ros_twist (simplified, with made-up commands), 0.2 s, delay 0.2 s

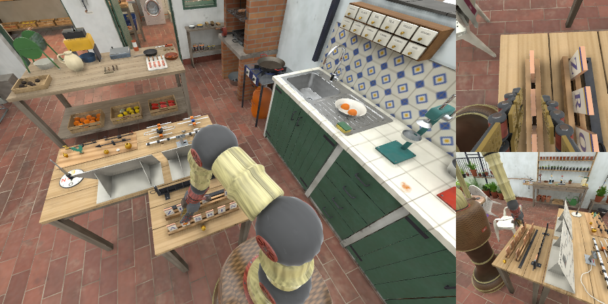R 476 192 138, 4 42 -91, 99 -10 -1, 26. Base. Camera 46 158 1103, 57 -30 -76, -46 -89 0

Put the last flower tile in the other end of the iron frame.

twist: {linear: {x: 0.004, y: 0.003, z: -0.139}, angular: {x: 0.00, y: 0.00, z: -0.02}}
gripper: {position: 0.026}
cmd_vel: {linear: {x: 0.000, y: 0.000}, angular: {z: 0.00}}
